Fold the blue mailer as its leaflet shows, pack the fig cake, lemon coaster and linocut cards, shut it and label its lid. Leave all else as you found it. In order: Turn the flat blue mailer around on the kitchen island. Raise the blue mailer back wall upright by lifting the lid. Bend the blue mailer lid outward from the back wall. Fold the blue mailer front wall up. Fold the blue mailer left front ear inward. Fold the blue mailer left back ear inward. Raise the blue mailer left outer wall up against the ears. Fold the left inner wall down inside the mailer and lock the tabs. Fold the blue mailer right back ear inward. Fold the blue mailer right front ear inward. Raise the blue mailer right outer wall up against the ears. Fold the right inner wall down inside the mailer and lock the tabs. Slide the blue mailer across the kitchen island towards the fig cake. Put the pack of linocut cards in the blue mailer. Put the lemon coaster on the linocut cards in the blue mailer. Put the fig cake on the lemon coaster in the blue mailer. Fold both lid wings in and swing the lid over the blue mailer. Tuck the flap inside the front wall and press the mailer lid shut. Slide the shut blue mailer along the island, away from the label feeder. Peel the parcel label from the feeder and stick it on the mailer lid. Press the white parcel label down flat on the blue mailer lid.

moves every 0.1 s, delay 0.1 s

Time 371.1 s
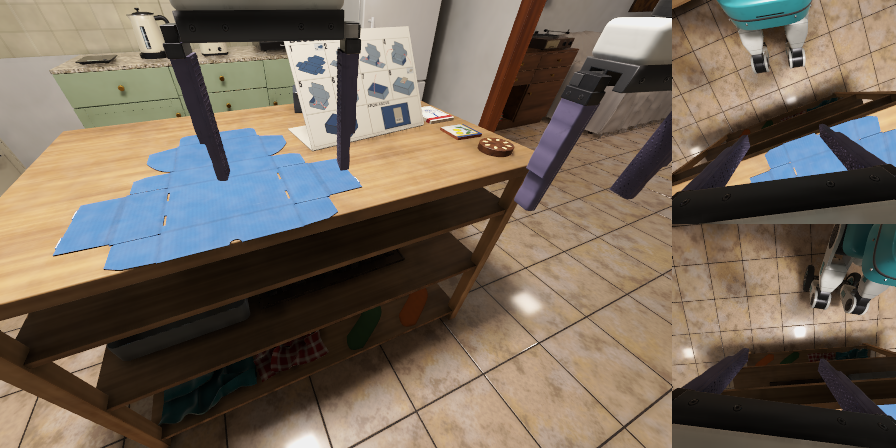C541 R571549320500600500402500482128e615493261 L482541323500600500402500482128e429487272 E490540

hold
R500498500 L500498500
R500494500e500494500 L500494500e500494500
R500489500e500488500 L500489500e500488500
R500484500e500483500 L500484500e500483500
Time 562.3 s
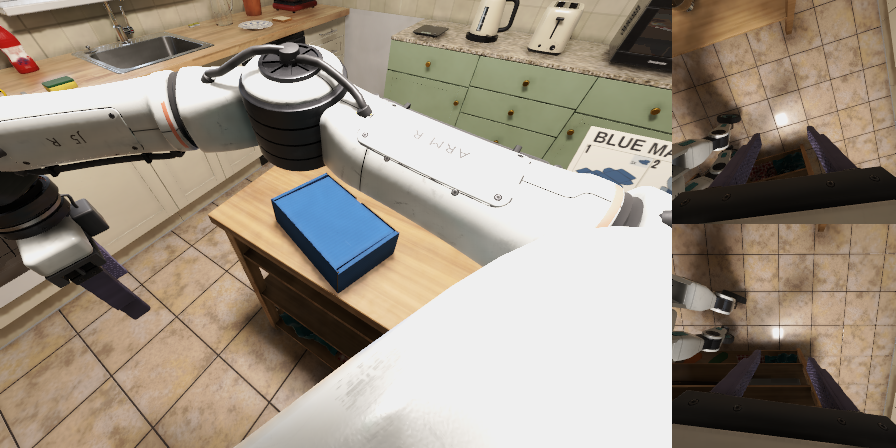C549 R414601302500600500426500568084e489530310 L355600262500600500426500568084e373535189 E466549

R481497472483490523500
R478482460475490532500
R477464452470491537500
R483445459468495539500
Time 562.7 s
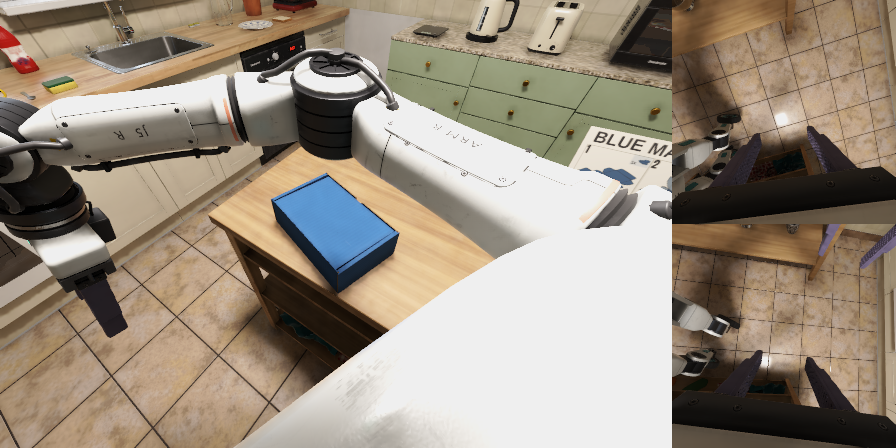C549 R406596288466589471420489559056e505539326 L355600262500600500426500568084e373535189 E466549

R491432475468501539500
R501425497471506537500
R509424517474510534500
R516430537478514530500
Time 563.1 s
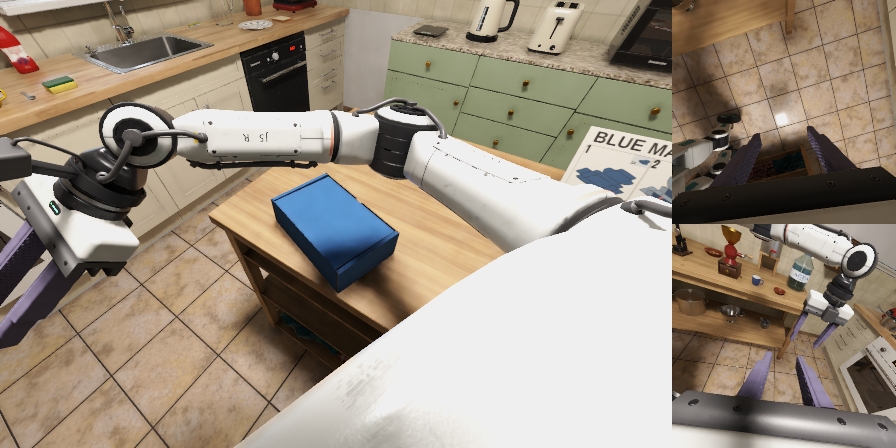C549 R404566281427539444433475570044e528559335 L355600262500600500426500568084e373535189 E466549

R522439553481517526500
R527452566485520522500
R530465574489522517500
R532480579492524512500
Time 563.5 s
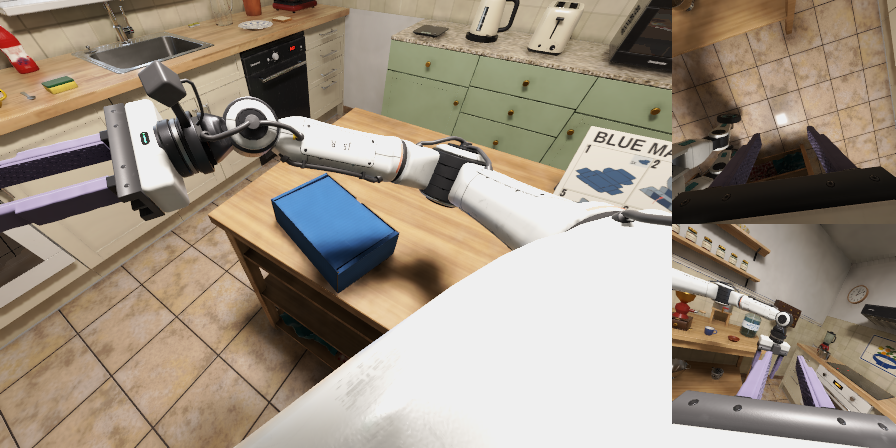C549 R414542305407496463465476590044e551570334 L355600262500600500426500568084e373535189 E466549

R533493580494524507500
R532503572497522502500
R529508562499520499500
R530513560499519497500e535445505
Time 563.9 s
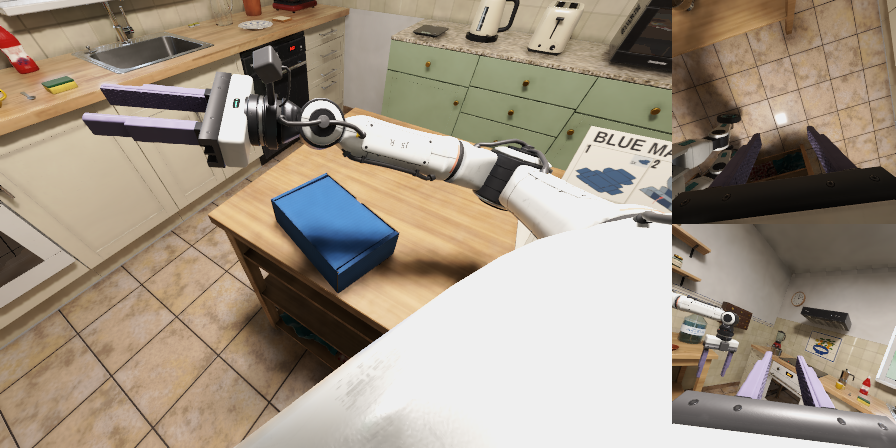C549 R428540338401487497500480598044e571559335 L355600262500600500426500568084e373535189 E466549

R537521569500521494500
R543529574500523491500
R547532572500524489500
R550535568500523487500
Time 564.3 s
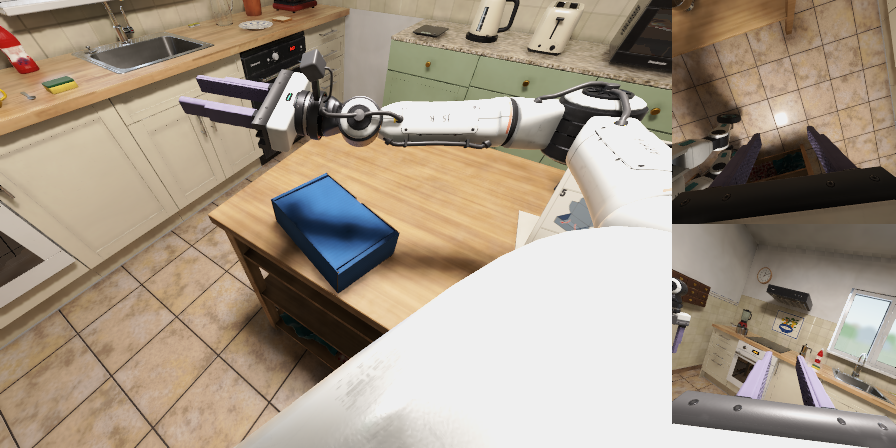C549 R445550368404496529529479593044e584541333 L355600262500600500426500568084e373535189 E466549

R553537564499522486500
R557537561498522485500
R561536557498522485500
R564535553498522485500
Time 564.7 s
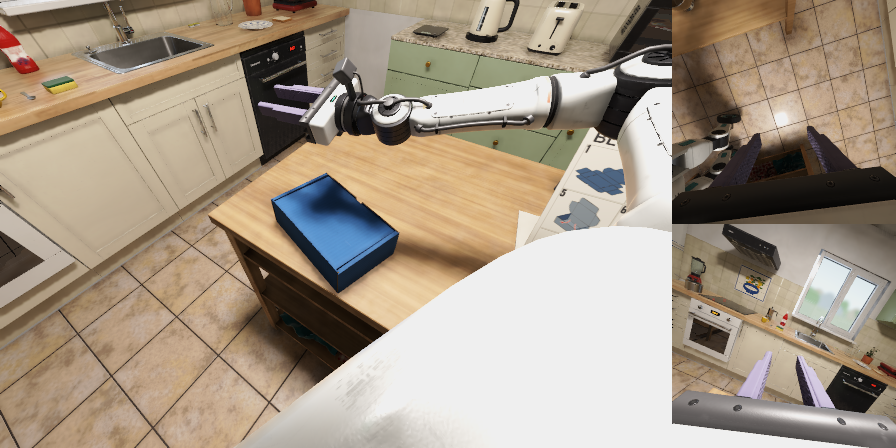C549 R469565396421515559554471579044e591533329 L355600262500600500426500568084e373535189 E466549

R568534549497522485500e510496493
R572533544496522485500e511505493
R575532538495523485500e511507493
R577530533494523485500e509506494
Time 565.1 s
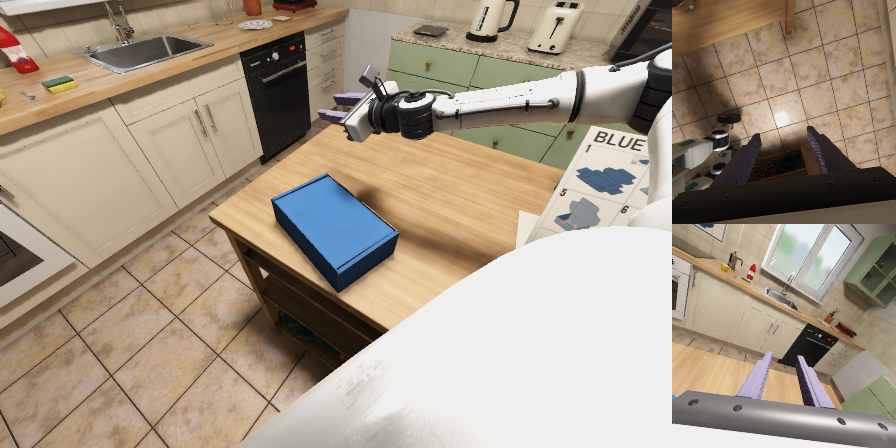C549 R500580417450533580570460560044e596534326 L355600262500600500426500568084e373535189 E466549

R580529527494523485500
R582526521494523486500
R585524515493523486500
R586522508492524486500
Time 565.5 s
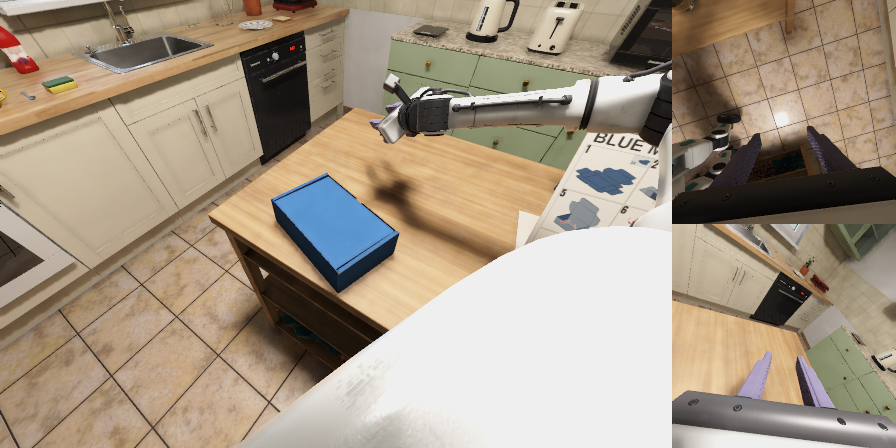C549 R536592428488548587577449538044e599535324 L355600262500600500426500568084e373535189 E466549

R586519501491525485500
R586516494490525485500
R585513486490525486500
R584510477489526486500
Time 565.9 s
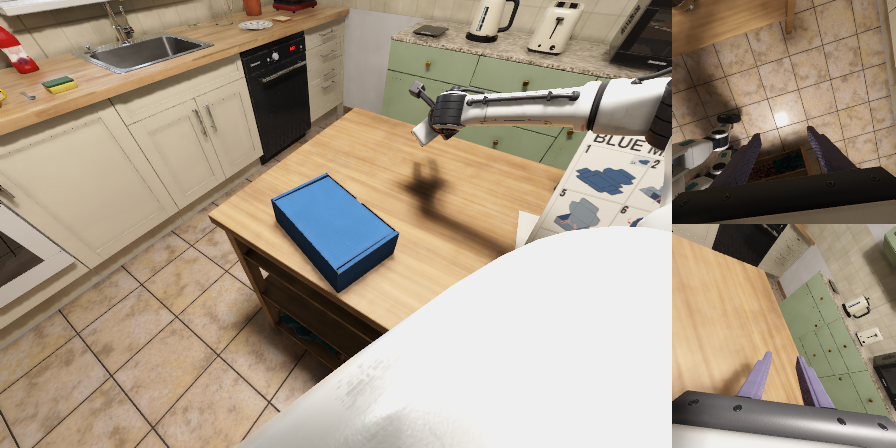C549 R575600428531558576575436518044e600536323 L355601262500600500426500568084e373535189 E466549

R581505469488528485500
R576500462488529485500
R570496454487529485500
R563492448486529486500
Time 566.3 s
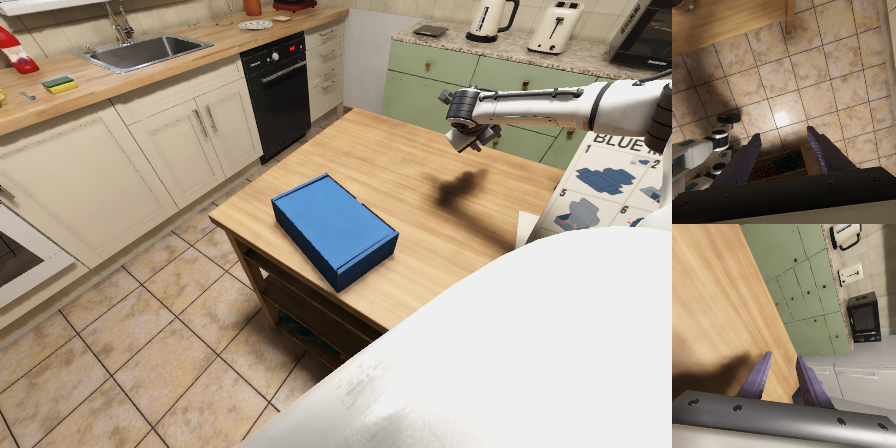C549 R610602413569557543563422502044e599537323 L355601262500600500426500568084e373535189 E466549

R551488446487529487500
R537486451488526489500
R524487461491520491500
R513490474494513494500
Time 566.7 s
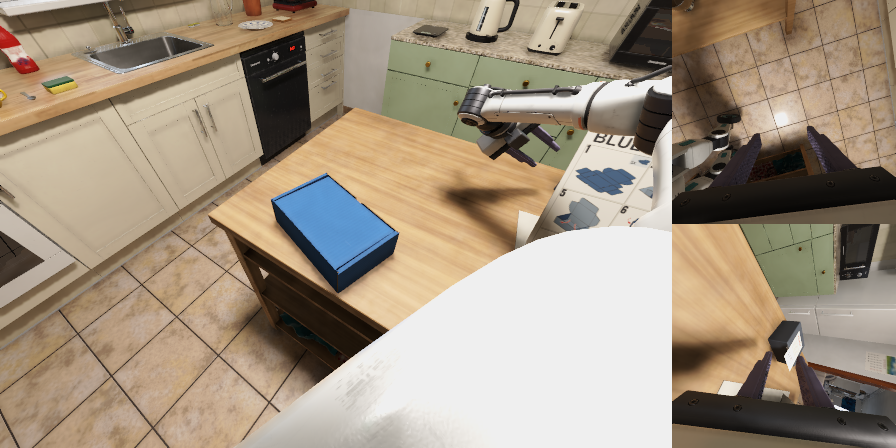C549 R631597391588548501548412496044e597538325 L355600262500600500426500568084e373535189 E466549

R506494488497506497500
R501498497
hold
hold
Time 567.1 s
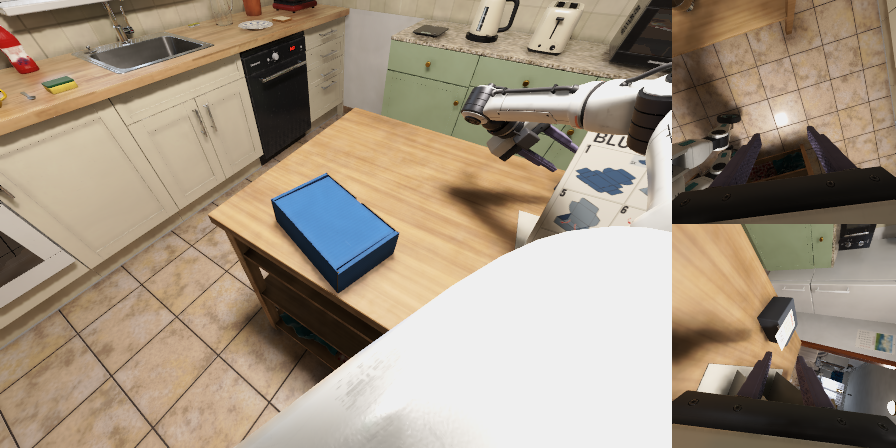C549 R633595386589544492544410496044e596538325 L355600262500600500426500568084e373535189 E466549

R508507499500500498500
R517514498500500496500
R524520497499500495500
R527523496499500494500
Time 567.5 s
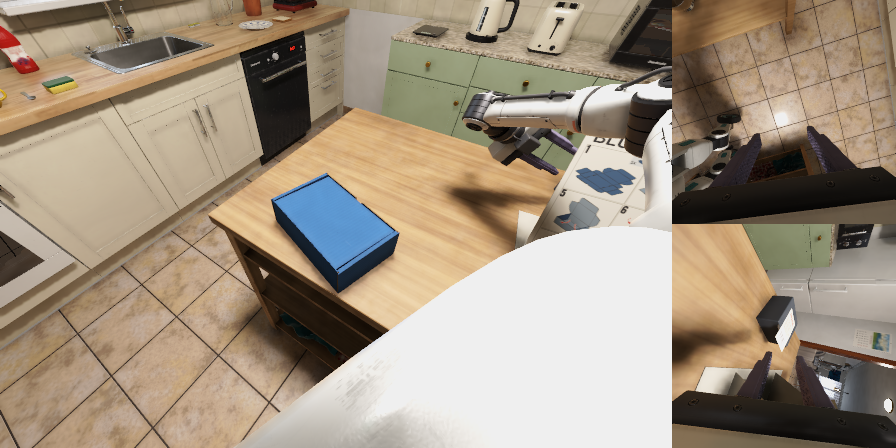C549 R638599385591540491540408496044e595540326 L355600262500600500426500568084e373535189 E466549

R527523496500499494500
R524520497500499495500
R519516497500499497500
R513511498500500498500
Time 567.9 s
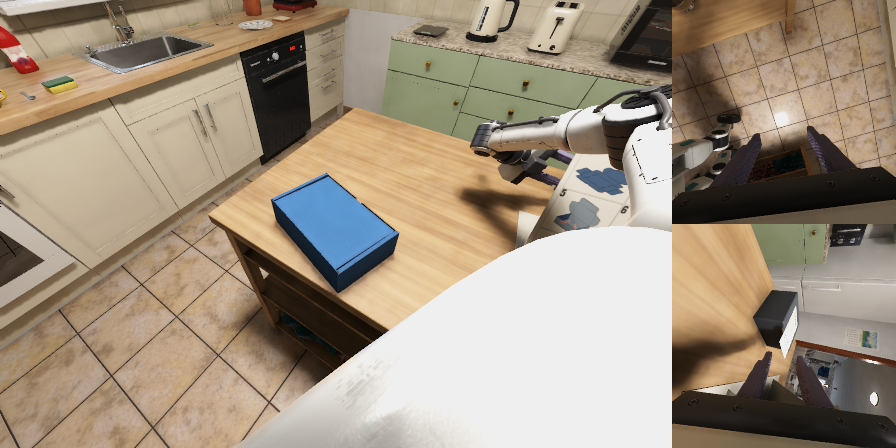C549 R649609383594532491532405497044e593545327 L355600262500600500426500568084e373535189 E466549

R507506499500500499500
hold
hold
hold
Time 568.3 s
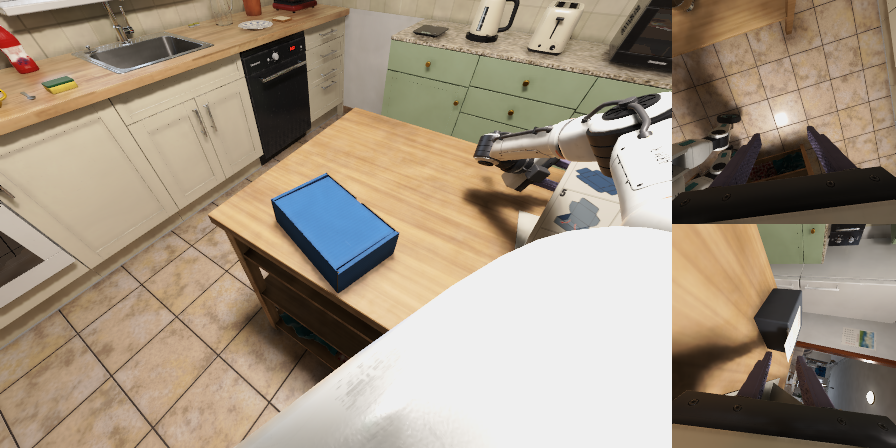C549 R652611383595531492531405497044e592547328 L355600262500600500426500568084e373535189 E466549

hold
R514500499500501500500
R527501499
R525501499
R516500499
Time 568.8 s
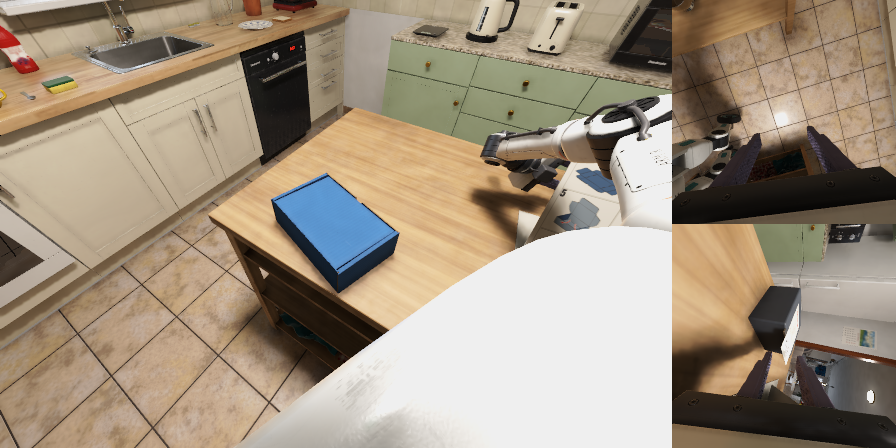C549 R659611383595531490531405497044e593548327 L355600262500600500426500568084e373535189 E466549

R508500499
hold
R500500500
R500500500500500500460
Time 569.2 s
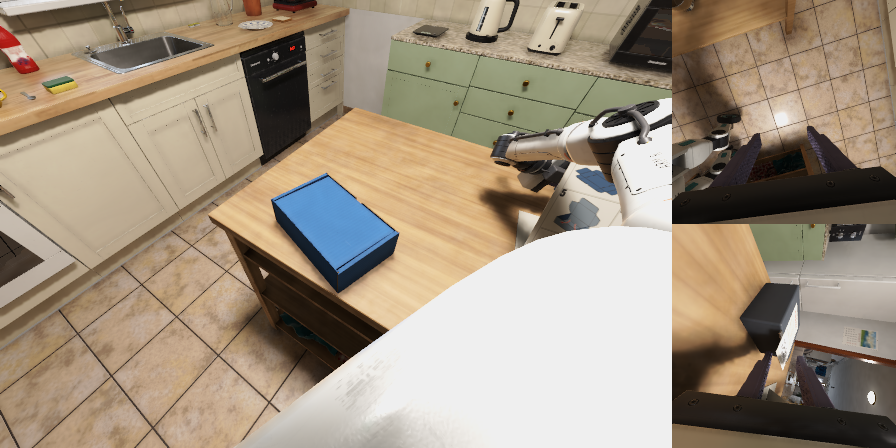C549 R662611382595531491531405497044e594548327 L355600262500600500426500568084e373535189 E466549

R500500500500500500460
R500500500500500500460
hold
R500500500500500500464
hold
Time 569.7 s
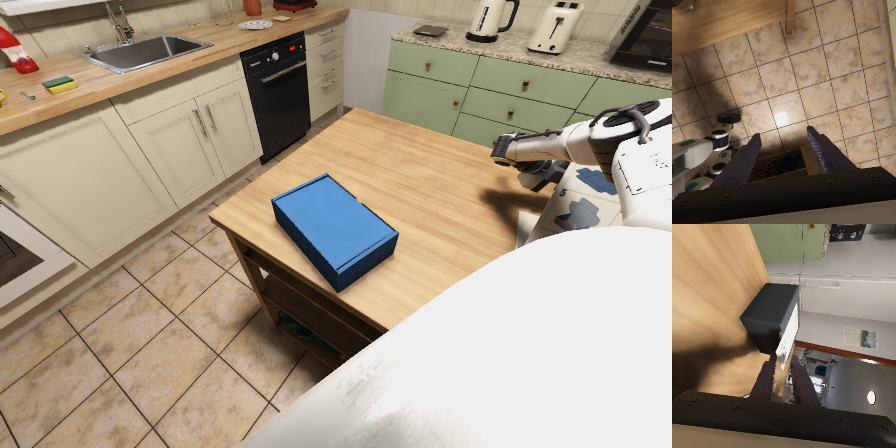C549 R662611382595531491531405497005e593548327 L355600262500600500426500568084e373535189 E466549

hold
hold
hold
hold
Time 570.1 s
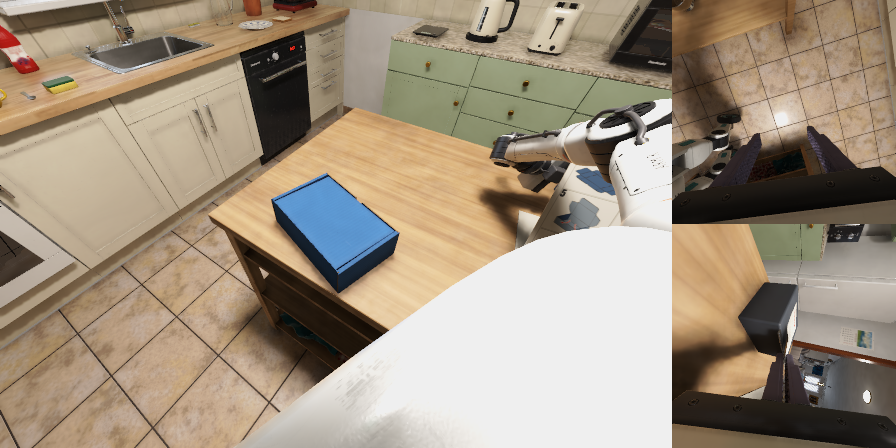C549 R663611382595529491529404498005e593549327 L355601262500600500426500568084e373535189 E466549

hold
hold
hold
R500497501500501501500
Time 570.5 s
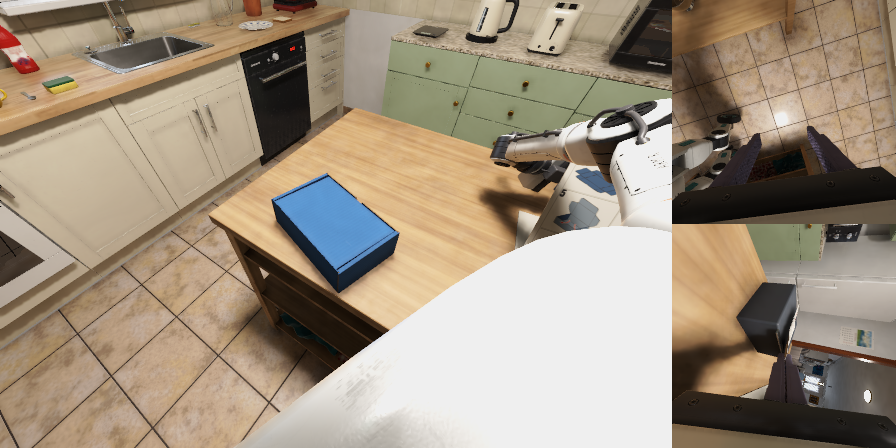C549 R663610382595529491528404497000e593548327 L355601262500600500426500568084e374535190 E466549

R501490502500500499500
R503484503500500496500e503500498
R504482503499500494500
R506481504499500494500
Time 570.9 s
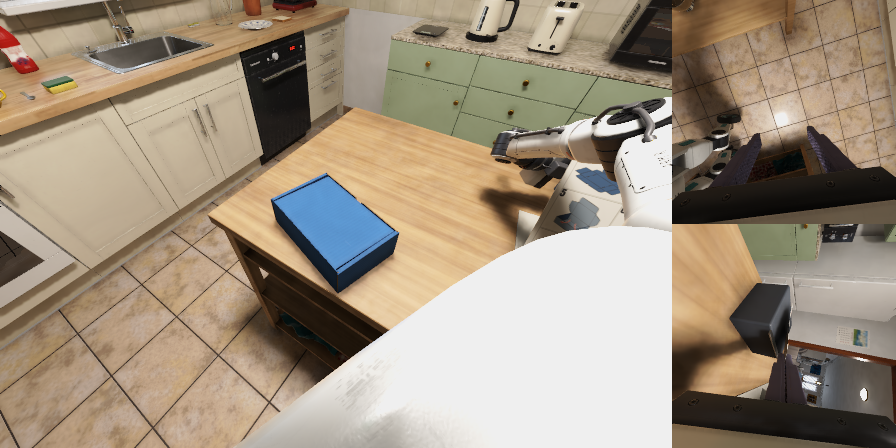C549 R663605383596525490524403497000e594548327 L355601262500600500426500568084e373535189 E466549

R506478506500500495500
R507475506500500496500
R508475505499500496500
R505477504499500496500
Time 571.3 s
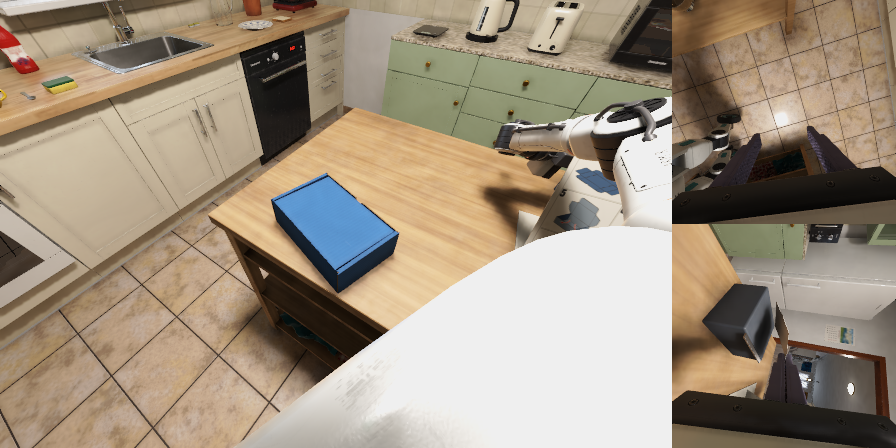C549 R666595386598518490518402498000e594547327 L355601262500600500426500568084e373535189 E466549

R502480502500500497500
R501488501
R500496500500500499500
hold
